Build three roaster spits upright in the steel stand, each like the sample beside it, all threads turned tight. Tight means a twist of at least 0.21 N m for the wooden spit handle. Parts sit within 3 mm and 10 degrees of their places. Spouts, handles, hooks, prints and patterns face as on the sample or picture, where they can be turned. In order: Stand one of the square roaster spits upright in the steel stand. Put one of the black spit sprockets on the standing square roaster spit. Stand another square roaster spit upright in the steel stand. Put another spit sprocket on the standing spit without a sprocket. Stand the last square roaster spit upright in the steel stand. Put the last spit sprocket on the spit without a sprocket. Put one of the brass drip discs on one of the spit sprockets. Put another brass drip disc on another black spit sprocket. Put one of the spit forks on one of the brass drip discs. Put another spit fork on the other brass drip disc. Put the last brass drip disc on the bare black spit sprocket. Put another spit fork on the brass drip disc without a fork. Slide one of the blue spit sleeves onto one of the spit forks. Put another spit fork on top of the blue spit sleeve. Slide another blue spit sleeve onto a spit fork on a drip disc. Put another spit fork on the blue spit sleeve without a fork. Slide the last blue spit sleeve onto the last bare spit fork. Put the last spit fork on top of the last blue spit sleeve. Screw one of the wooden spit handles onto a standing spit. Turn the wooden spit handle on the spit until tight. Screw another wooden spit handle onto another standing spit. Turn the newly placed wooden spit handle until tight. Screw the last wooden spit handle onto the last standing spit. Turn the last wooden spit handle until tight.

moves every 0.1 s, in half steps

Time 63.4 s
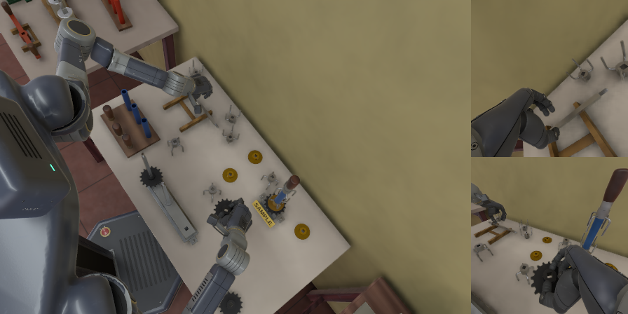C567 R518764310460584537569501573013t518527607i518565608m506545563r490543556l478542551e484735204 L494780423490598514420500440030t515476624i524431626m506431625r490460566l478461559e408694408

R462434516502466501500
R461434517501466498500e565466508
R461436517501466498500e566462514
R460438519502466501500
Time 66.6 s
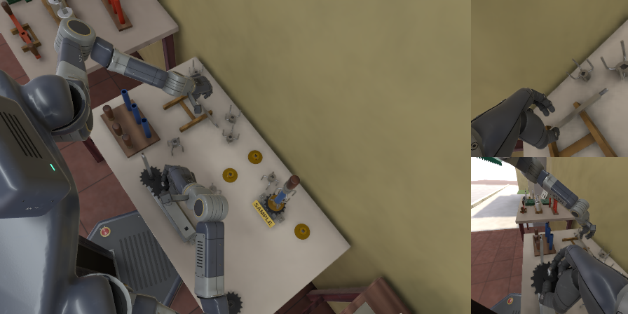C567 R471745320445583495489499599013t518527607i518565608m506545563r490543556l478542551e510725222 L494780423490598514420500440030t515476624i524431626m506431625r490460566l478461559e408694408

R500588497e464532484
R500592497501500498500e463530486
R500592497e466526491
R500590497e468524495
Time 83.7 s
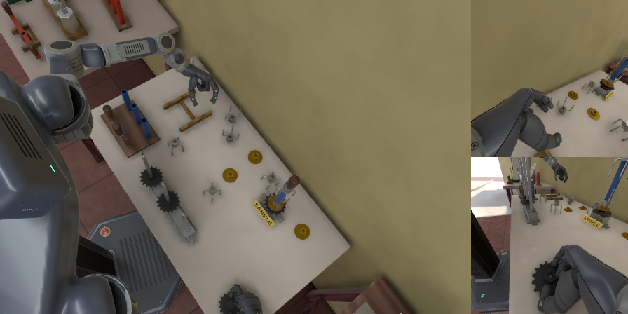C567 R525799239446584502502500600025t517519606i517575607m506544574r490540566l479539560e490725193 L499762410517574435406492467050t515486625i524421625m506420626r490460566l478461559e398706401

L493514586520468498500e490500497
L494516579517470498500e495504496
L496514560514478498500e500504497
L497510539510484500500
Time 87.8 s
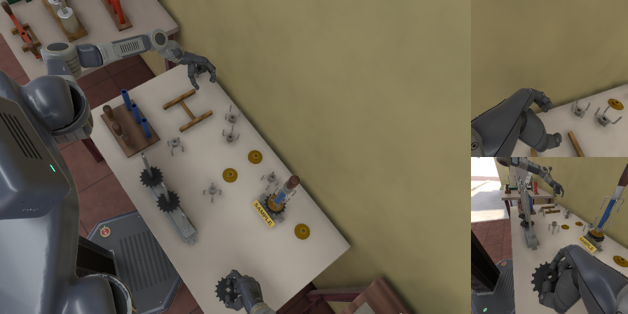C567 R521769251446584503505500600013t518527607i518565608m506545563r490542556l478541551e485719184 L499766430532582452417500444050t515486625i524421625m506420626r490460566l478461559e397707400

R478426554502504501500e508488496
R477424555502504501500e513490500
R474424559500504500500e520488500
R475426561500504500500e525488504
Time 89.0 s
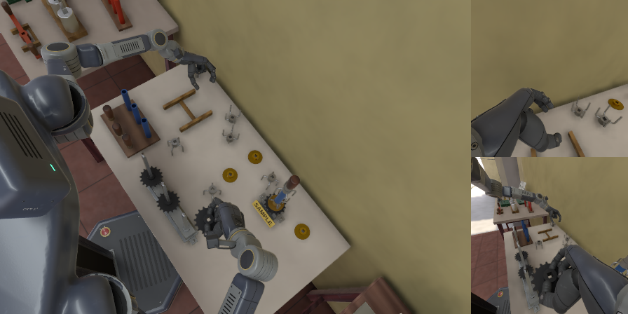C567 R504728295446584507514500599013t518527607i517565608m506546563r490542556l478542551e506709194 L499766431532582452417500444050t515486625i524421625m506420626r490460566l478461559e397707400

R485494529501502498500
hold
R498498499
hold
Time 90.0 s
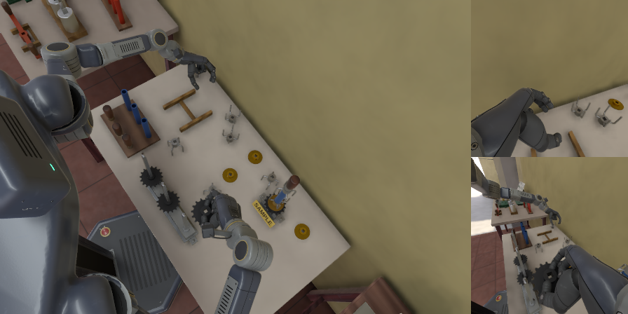C567 R502728299446584508515500599013t518527607i517565608m506546563r490542556l478542551e508709197 L499766431532582452417500444050t515486625i524421625m506420626r490460566l478461559e397707400

hold
hold
R481500498502498501500
R461502497502496501500
R447504496503496500500
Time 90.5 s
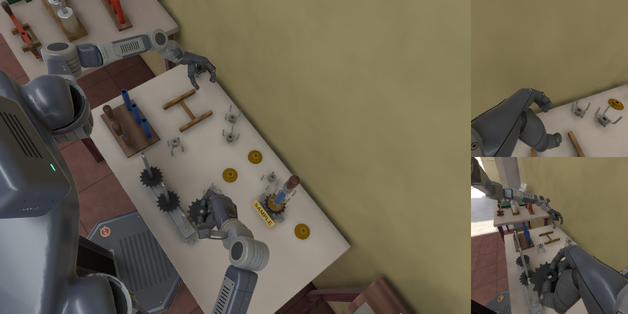C567 R498728299446584508513499599013t518527607i517565608m506546563r490542556l478542551e507710196 L499766431532582452417500444050t515486625i524421625m506420626r490460566l478461559e397707400

R444504497503496500500e488510493
R451508497502496501500e489510494
R464512497502496501500e489512494
R480518497
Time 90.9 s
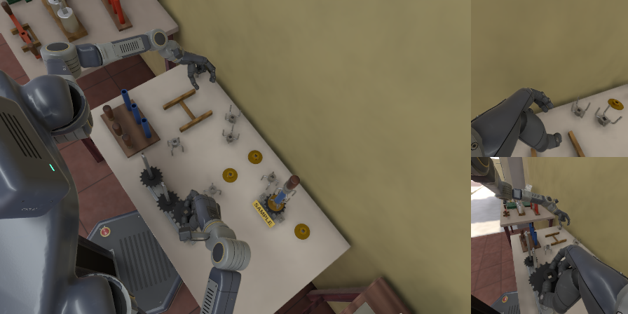C567 R488730298445583508511498599013t518527607i517565608m506546563r490542556l478542551e504713195 L498766431532582452417500444050t515486625i524421625m506420626r490460566l478461559e396707400

R492524497
R498528499
R500530497
R500540497
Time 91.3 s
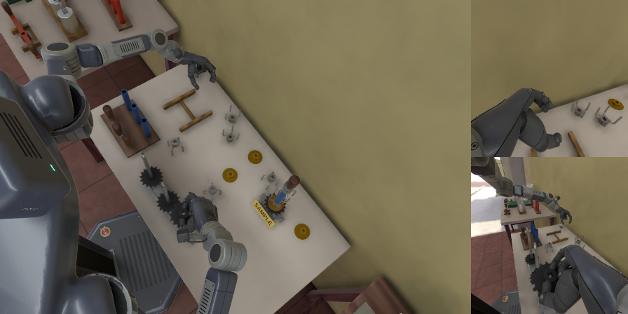C567 R487737298445583508510498599013t518527607i517565608m506546563r490542556l478542551e501716194 L499766431532582452417500444050t515486625i524421625m506420626r490460566l478461559e397707400

R500554497
R500572497e472524496
R498584496e470524496
R500590497e469526501
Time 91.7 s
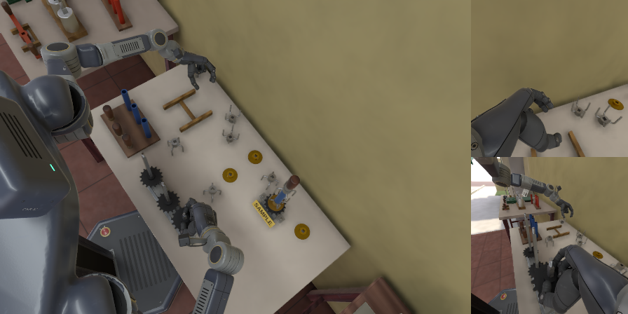C567 R487752298445583507510498599013t518527607i517565608m506546563r490542556l478542551e495721194 L499766431532582452417500444050t515486625i524421625m506420626r490460566l478461559e396707400

R500592497e471526505
R500592497t499507496r500501500e474526507
R500590497e477526510
R498580499e480522512
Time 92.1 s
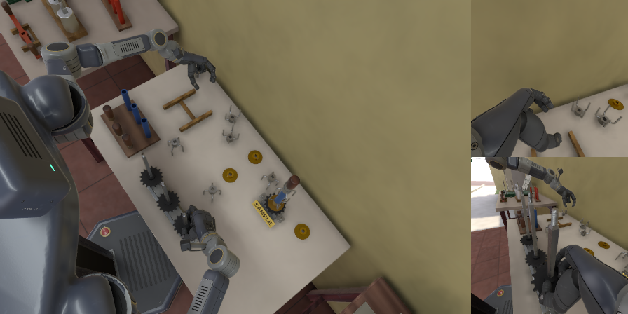C567 R487773298445583507510498599013t517527607i517565608m506546563r490543556l478542551e489727196 L499766431532582452417500444050t515486625i524421625m506420626r490460566l478461559e397707400

R500566497e484518513
R500548497e490514510
R498530499e494510508
R500514497e498504503
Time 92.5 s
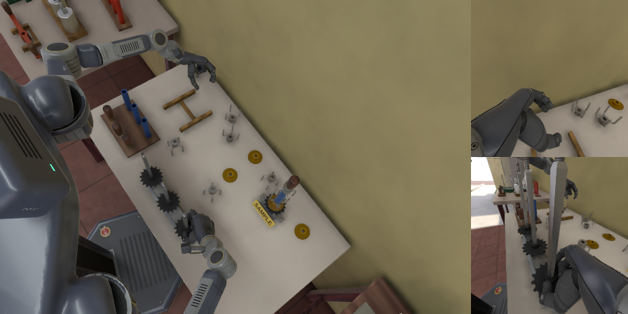C567 R487785298445583508510498599013t517527607i517565608m506546563r490543556l478542551e486731198 L499766431532582452417500444050t515486625i524421625m506420626r490460566l478461559e397707400

Re502500501
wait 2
R498502499t500505498i502492497
Rt500502499i501497499
Rt500499500i500501500
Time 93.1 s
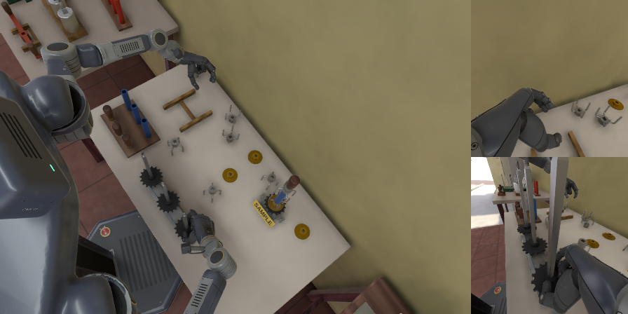C567 R487786298445583507510498599014t518527606i518566608m506546563r490543556l478542551e486731198 L499766431532582452417500444050t515486625i524421625m506420626r490460566l478461559e397707400

R498500499t499497500i499502500
R498498499t499496501i499503500
R502496497t499495501i499504500
R517490495t499494500i499507500m500499505r500498503l500499504
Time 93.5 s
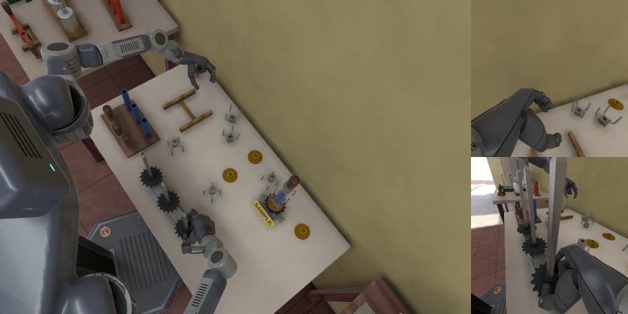C567 R488785298445583507510498599021t517522607i517570608m506545563r490543556l478541551e486731198 L499766431532582452417500444050t515486625i524421625m506420626r490460566l478461559e397707400

R532486495t499496499i499505499m500498507r500499503l500499503
R547480499m500498507r500498506l501498506
R555476505500502500500m500500506r500499504l500500503
R558478523500508500500m500500504l500500503
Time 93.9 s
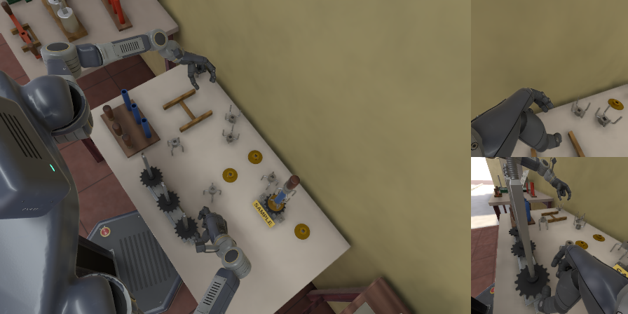C567 R499781299445583508512498599025t516519606i516574607m506544572r490541562l478540557e491729200 L499766431532582452417500444050t515486625i524421625m506420626r490460566l478461559e397707400

R558480546500512500500m500500503r500500502l500500502e543492536
R554480563500516500500r500500502e549490544
R553482572500518500500r500500502e547492550
R551484578501520498500r500500502l501500501e543492555
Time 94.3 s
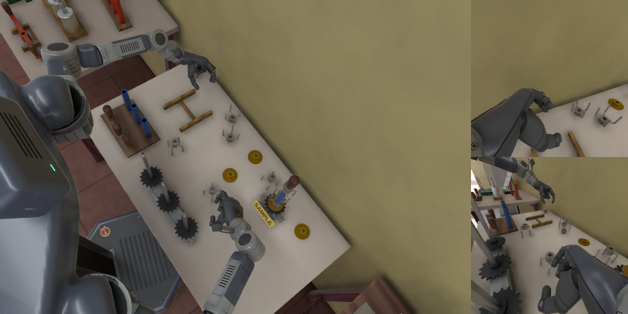C567 R511777314446583514523499597025t516519606i516574607m506543574r490541565l478540559e501728210 L499766431532582452417500444050t515486625i524421625m506420626r490460566l478461559e396707400

R548486581500522497500e541488558
R546490584498524499500e539486564
R546494584500524500500e536486567
R544506583501526498500
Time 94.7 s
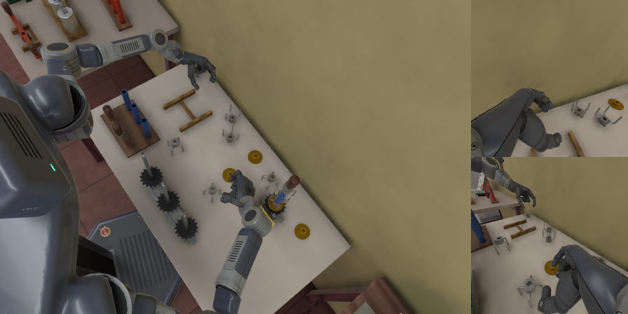C567 R522775334449583522540500592025t516519606i516574607m506543574r490541566l479540559e510725224 L499767431532582452417500444050t515486625i524421625m506420626r490460566l478461559e396707400

R544518580500528497500l500499500
R536536564498526499500
R525550545498524499500
R514550524500520497500
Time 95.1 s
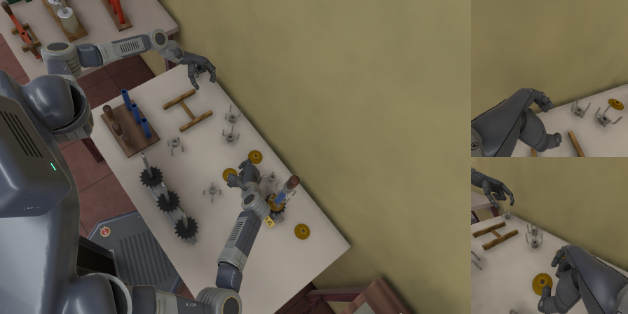C567 R529784348454584530555501583025t516519606i516574607m506543574r490541566l479539559e512725238 L499766431532582452417500444050t515486625i524421625m506420626r490460566l478461559e396707400

R505542507500514497500
R501524498
hold
hold
hold
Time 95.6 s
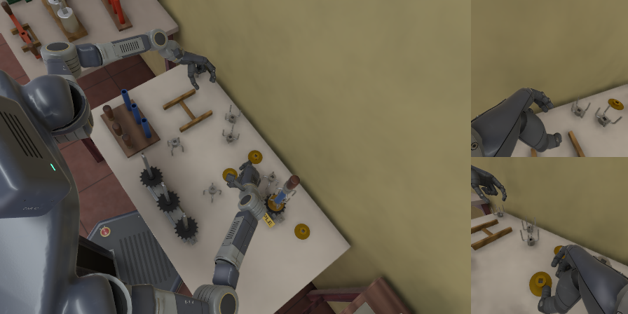C567 R530788348456584532559500581025t516519606i516574607m506543574r490541566l479539559e510727239 L499766431532582452417500444050t515486625i524421625m506420626r490460566l478461559e396707400

Lt500501500i499498501m500501499
Lt500506501i498492502m499511495
Lt500515501i495483501m499526480
Lt500521499i494479498m500532462
Lt501519497i494484496m501522459
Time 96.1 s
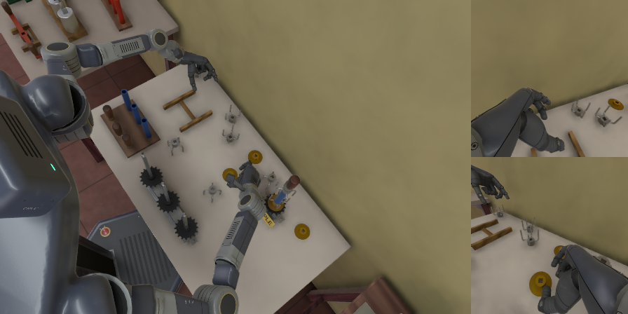C567 R530788348456584532559500581025t516519606i516574607m506543574r490541566l479539559e510727239 L499766431532582452417500444060t514501625i519403626m505448603r490460566l478461559e396707400

Lm501509472
Lm500501489
Lm500500496
hold
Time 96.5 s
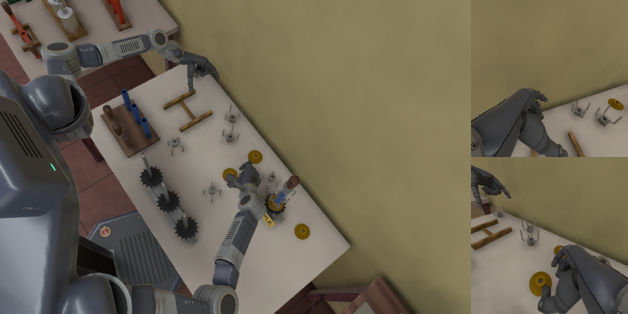C567 R530788348456584532559500581025t516519606i516574607m506543574r490541566l479539559e510727239 L499766431532582452417500444071t515512623i516395623m506456576r490460566l478461559e396707400

R494506501e500496503 Lt500487502i500515502
R485520506500502500500e496502512 L500500497t500482502i500519502
R480532510e488510519 Lt500484501i500517501
R479538511e485514522 Lt500489500i500513500
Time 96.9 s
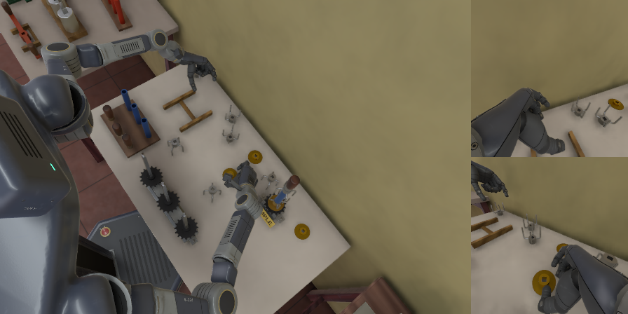C567 R527792350456584532560501580025t516519606i516574607m506543574r490541566l479539559e509727241 L499767431532582452417500444046t515496625i516413625m506456575r490460566l478461559e397707400

R484534510e485512522 L498496499i499506500
R491528505e486510517 Lt500493500i500504500
R494520501e490506513
Li500501500
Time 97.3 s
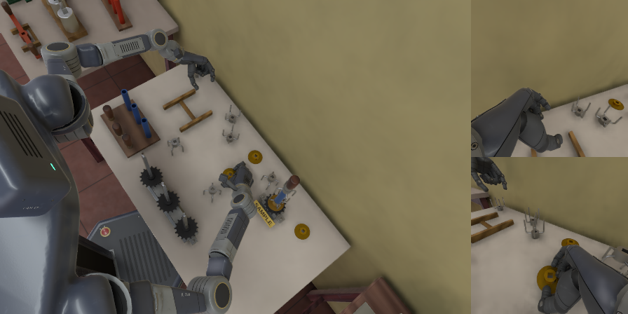C567 R525799351456584532560501580025t516519606i516574607m506543574r490541566l479539559e506730245 L499766431532582452417500444034t515488625i515420625m506456575r490460566l478461559e396707400

R500500497 Li500504500m500500499
Li500501500
Lt500496500i500504500
Lt500499500i500498500
hold
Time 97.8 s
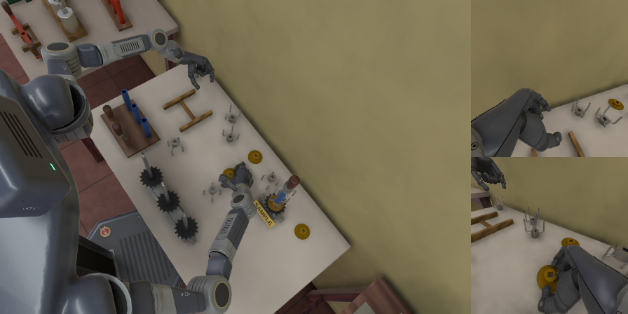C567 R525799351456584532560500580025t516519606i516574607m506543574r490541566l479539559e506730245 L499766431532582452417500444030t515484625i515423625m506456574r490460566l478461559e396707400

R498496499 Lm500500501
hold
Lt500501500
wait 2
Rt501505500i501495500
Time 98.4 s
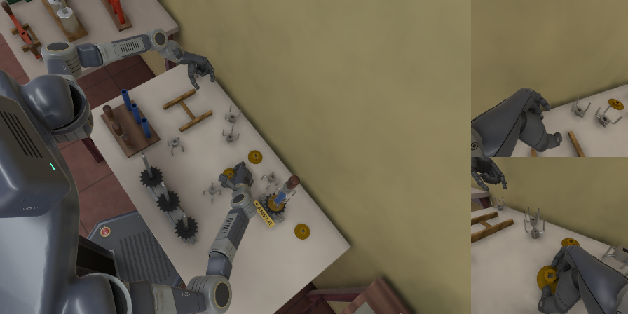C567 R525799351456584532560500580025t516519606i516574607m506543574r490541566l479539559e506730245 L499766431532582452417500444032t515486625i515420625m506456575r490460566l478461559e396707400

hold
Ri501495500
Ri500495500
Rt500502500i500495500
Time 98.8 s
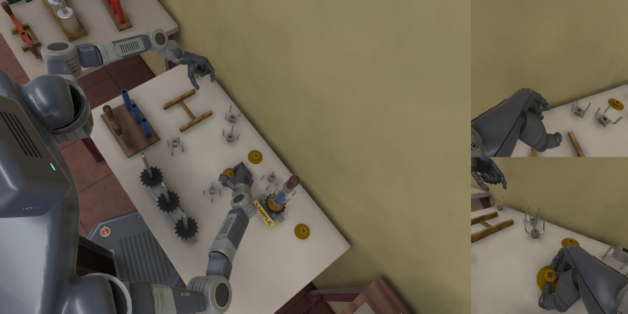C567 R525799351456584532560500580017t517524606i517568607m506543574r490541566l479539559e506730245 L499766431532582452417500444032t515486625i515420625m506456575r490460566l478461559e396707400

Rt500502500i500495500
Rt501503500i501495500
Rt500504500i500498500
Rt500501499i500499499
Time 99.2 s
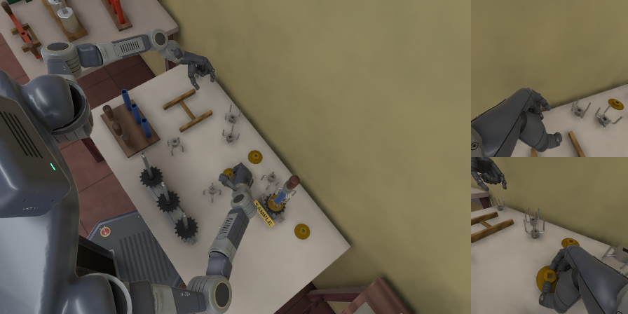C567 R525799351456584532560500580012t517526607i518564608m506543574r490541566l479539559e506730245 L499766431532582452417500444032t515486625i515420625m506456575r490460566l478461559e396707400

Rt500504498i501496497m500500498r500500498l500501499
Rt500507497i501492496m500500497r500500497l501500497
Rm500500497l501500497
Rt501508497i502490496m500500497r500500497l501501497
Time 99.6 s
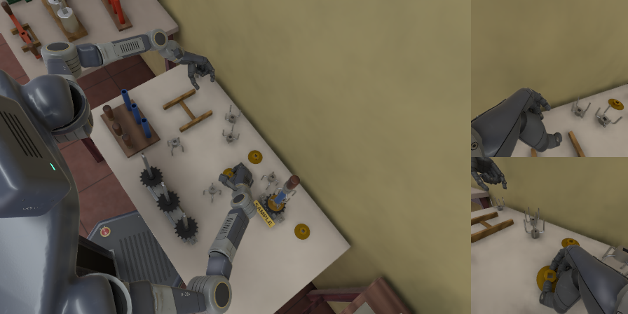C567 R525799351456584532560500580011t517528606i518564608m506543571r490541563l479539557e506730245 L499766431532582452417500444032t515486625i515420625m506456575r490460566l478461559e396707400

Rm500500497r500500497l501500498
Rt500507497m500500497l500500498
Rm500500497r500500497l500500498
R498490499
R497472498m500500497r500501497l500501498
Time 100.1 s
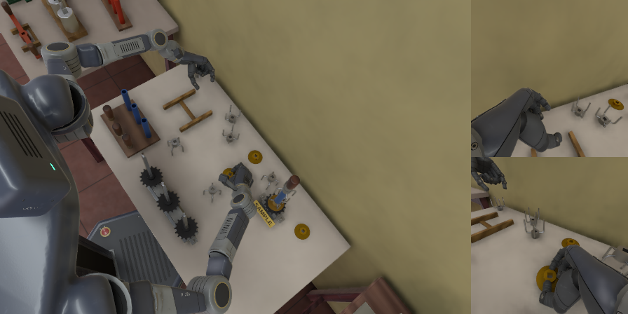C567 R525798352456584532560500580011t518528607i518564608m506543567r491540559l479540553e506729245 L499767431532582452417500444032t515486625i515420625m506456575r490460566l478461559e396707400

R500452497
R500434497500496500500
R500422497500490500500m500501498r499501499l500501499e530470485
R498416499502488501500e531466489
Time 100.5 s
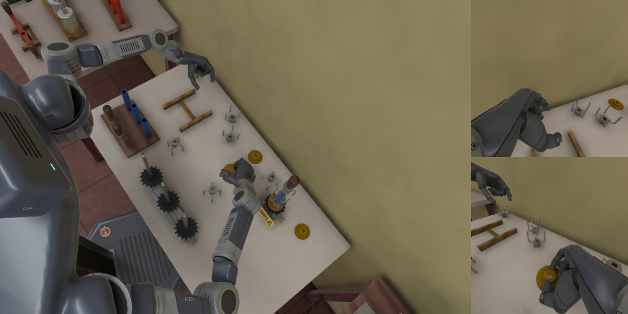C567 R525785351456584531557500582011t518528607i518564608m506544564r490542557l479541552e511725241 L499766431532582452417500444032t515486625i515420625m506456575r490460566l478461559e396707400

R498414499502486501500e531464494
R500410500500482500500
R500404500500478500500
R498402499500476500500
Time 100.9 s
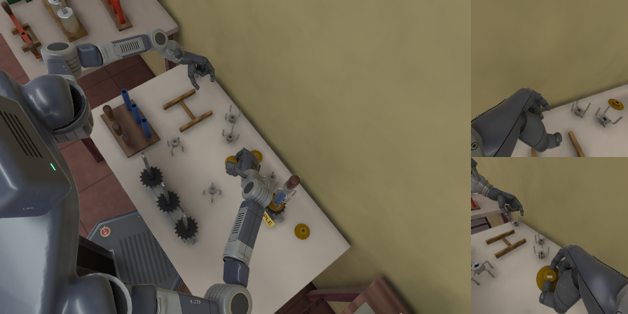C567 R525766351452584525546500589011t518528607i518564608m506544563r490542557l478541551e518717240 L499766431532582452417500444032t515486625i515420625m506456575r490460566l478461559e396707400

R495400496500474500500e529454512
R491400488500470500500e527452511
R481404475502468501500e522458505
R469416458502466501500e515470491
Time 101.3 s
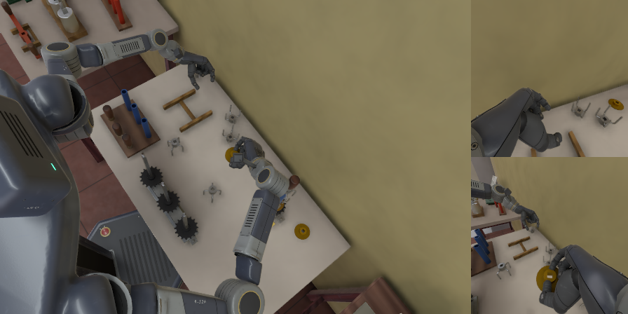C567 R523744349448584514525500597011t518528607i518564608m506544563r490542557l478541551e523707241 L499767431532582452417500444032t515486625i515420625m506456575r490460566l478461559e396707400

R461432443500464500500e510478480
R452446434500464500500e507484472
R447458425499466502500e502494466
R444468420499468502500e498500460
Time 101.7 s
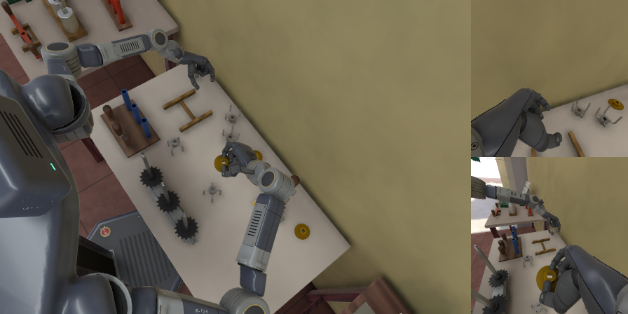C567 R513732334446584499499500600011t518528607i518564608m506544563r490542557l478541551e525704234 L499766431532582452417500444032t515486625i515420625m506456575r490460566l478461559e396707400

R442480419499468502500e495506458
R440488417499470502500e491510457
R442492419500472503500e488512457
R444496423499474502500e487512459
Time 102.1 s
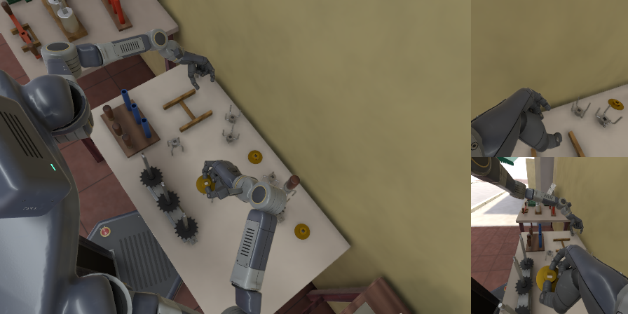C567 R500728316447584487476500597011t518528607i518564608m506544563r490542557l478541551e523705224 L499766431532582452417500444032t515486625i515420625m506456575r490460566l478461559e396707400

R451498433499478502500e486512466
R464500452500484500500e489508476
R478500470500490500500e494504485
R488500486 L500498497
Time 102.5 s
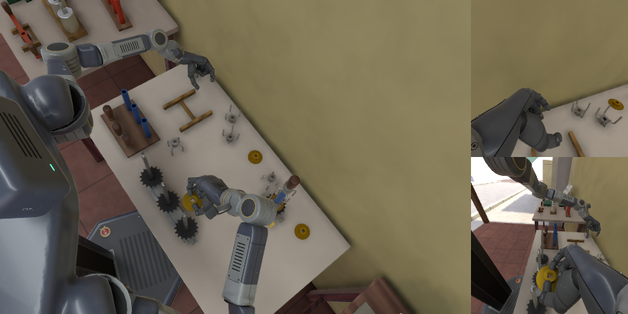C567 R493728305450584480464500593011t518528607i518564608m506544563r490542557l478541551e520707218 L499766431532582452417500444032t515486625i515420625m506456575r490460566l478461559e397707400

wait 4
R500500497
hold
hold
hold
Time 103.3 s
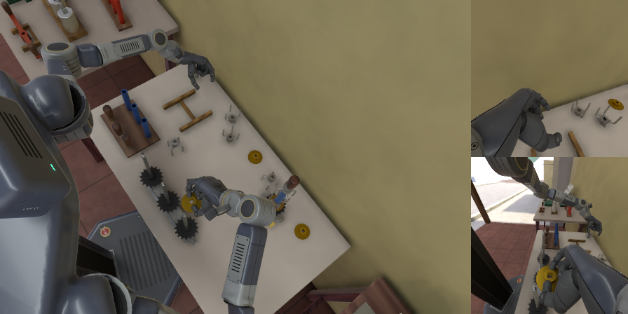C567 R492728305449584480464500593011t518528607i518564608m506544563r490542557l478541551e520707218 L499766431532582452417500444032t515486625i515420625m506456575r490460566l478461559e396707400

R488502483
R478504470500498500500
R473508466
R476512469500496500500
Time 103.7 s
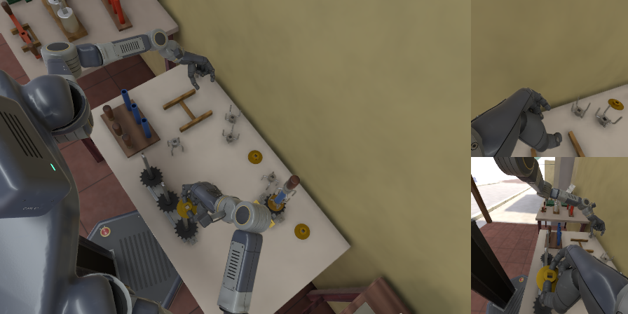C567 R489729300449584480463500593011t518528607i518564608m506544563r490542557l478541551e518710214 L499766431532582452417500444032t515486625i515420625m506456575r490460566l478461559e396707400

R488518480
R496524492
R498528499
R498530499e492508494
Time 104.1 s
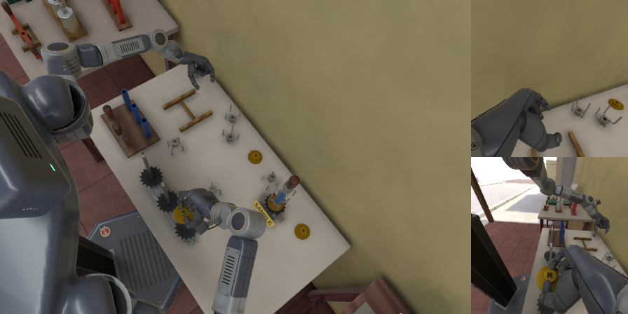C567 R487735298450584479462500592011t518528607i518564608m506544563r490542557l478541551e515713212 L499766431532582452417500444032t515486625i515420625m506456575r490460566l478461559e397707400

R498536496e491510493
R500544497e487518494
R500562497e480526497
R500578497e475530496
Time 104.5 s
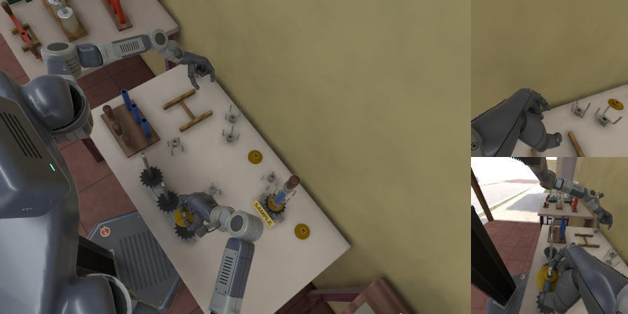C567 R487745298449584479462500592011t518528607i518564608m506544563r490542557l478541551e512717211 L499766431532582452417500444032t515486625i515420625m506456575r490460566l478461559e397707400

R498586499e474532497
R498588499e474530500
R500588497501500498500e476528504
R500586497e478526505
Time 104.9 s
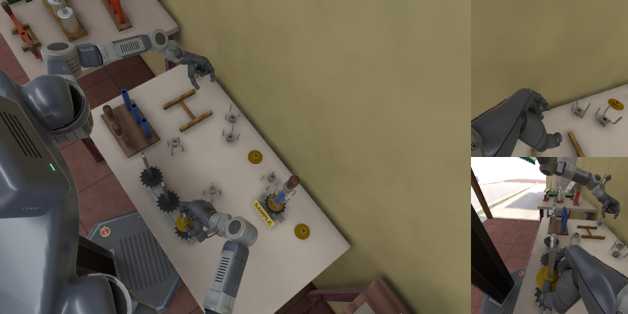C567 R487763298449584479462500592011t518528607i518564608m506544563r490542557l478541551e506724211 L499766431532582452417500444032t515486625i515420625m506456575r490460566l478461559e397707400

R500576497e481524508
R500564497e485518509
R498546499e491512508
R498528499e495508506
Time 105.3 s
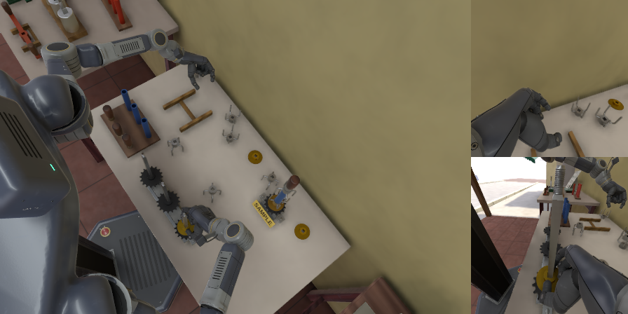C567 R487780298450584479462500592011t518528607i518564608m506544563r490542557l478541551e502728213 L499766431532582452417500444032t515486625i515420625m506456575r490460566l478461559e397707400

R500512497e498504503
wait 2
R498500499
Rt500505498i501492497r500501499
Rt500502499i500497499
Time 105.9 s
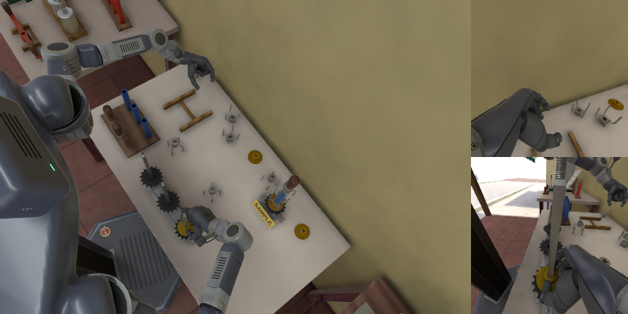C567 R487782298450584479462500592011t518528607i518564608m506544563r490542556l478541551e502728213 L499766431532582452417500444032t515486625i515420625m506456575r490460566l478461559e397707400

R500502497t500499500i500501500r500499500
R500500497t500497500i500502500r500499500
Rt499496501i500503500
Rt499495501i499504500
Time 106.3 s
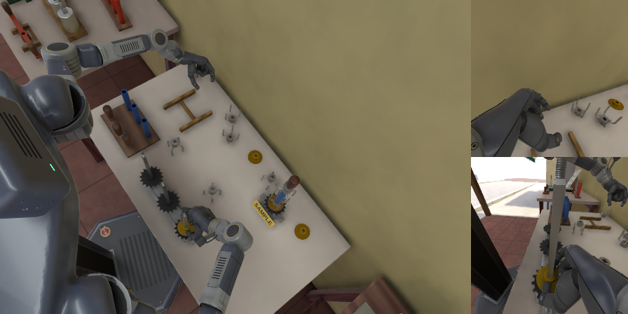C567 R487782298450584479462500592015t518525607i518566608m506544563r490542556l478541551e502728213 L499766431532582452417500444032t515486625i515420625m506456575r490460566l478461559e397707400

R501498498t499494499i499509499m500499505r500499502l500500503
R516490505t499495499i499507499m500500506r500499506l500499503
R533482513m500500506r500499505l500498506
R544480515500502500500t500499500m500500506
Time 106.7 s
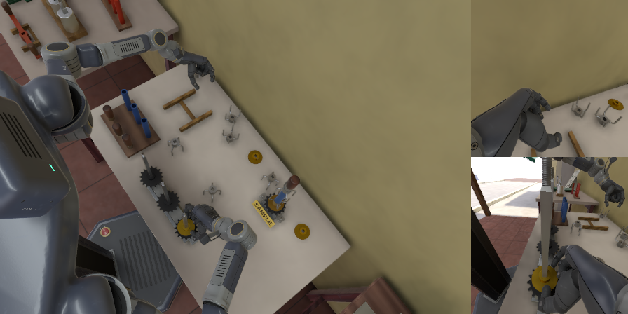C567 R491780299450584479462500592025t516519607i517574607m506544569r490540561l478540555e504727215 L499766431532582452417500444032t515486625i515420625m506456575r490460566l478461559e397707400

R551482512500506500500m500499505r500500502l500500503
R558486500500516500500r500500502l501500502e516486500
R564492490500526500500r500500502e504490482
R565498480501532498500r500500502e491496475
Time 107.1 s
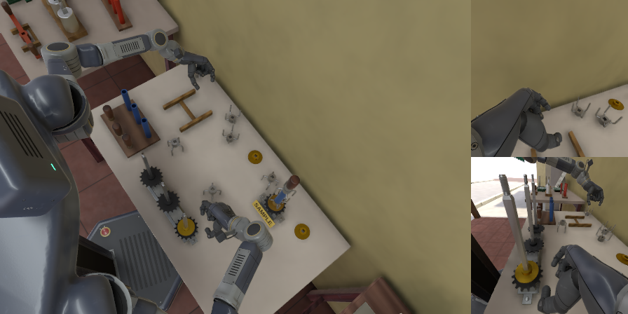C567 R504777301448584485473500596025t517519607i517575607m506543574r490540564l479539559e507725215 L499767431532582452417500444032t515486625i515420625m506456575r490460566l478461559e396707400

R560502476501534498500r500500502l500500501e484500472
R558504475500534500500r500500502e481504472
R558506475500534500500e483506474
R557506473500536500500e480506474
